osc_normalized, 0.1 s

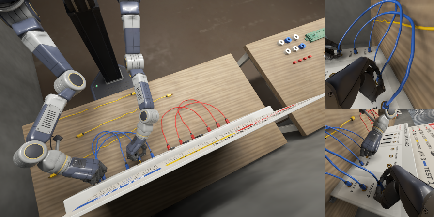R 740 -170 210, 65 -9 -75, 13 99 0, 2, tips 20 35 106, 19 57 107, 7 45 63, -10 43 56, -22 41 51. L 733 -3 67, 77 1 -64, -1 100 0, 3, tips 18 -33 107, 19 -58 109, 7 -45 62, -10 -43 56, -22 -42 51. Base. Camera 742 43 868, -24 20 -95, 39 92 9

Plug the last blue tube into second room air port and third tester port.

[0.008, 0.000, -0.001, 0.000, 0.000, 0.000, 1.00, 0.002, 0.007, -0.007, 0.004, -0.006, -0.006, 0.000, 0.000, 0.000, 0.000, 0.000, 0.000, 0.000, 0.000, 0.000, 0.004, -0.001, -0.001, 0.000, 0.000, 0.000, 1.00, 0.000, 0.000, 0.000, 0.000, 0.000, 0.000, 0.000, 0.000, 0.000, 0.000, 0.000, 0.000, 0.000, 0.000, 0.000, 0.000, 0.000, 0.000]
